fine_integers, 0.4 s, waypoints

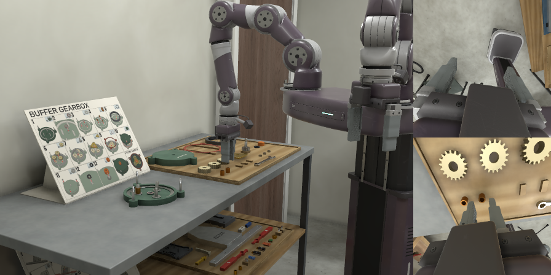R 218 -385 63, 0 1 -100, -81 -58 0, 27. L 248 340 274, 0 0 -100, 0 -100 0, 94. Base. Camera 980 1118 483, -40 -89 -20, -91 41 1
21806,-38476,6334,-27920,14323,117,2732,24753,34008,27401,-31411,3,12,9400,0,0,0

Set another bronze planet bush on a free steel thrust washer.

21849,-38465,2655,-27930,14341,71,2732,24756,33995,27407,-31413,4,0,9400,4,5,1
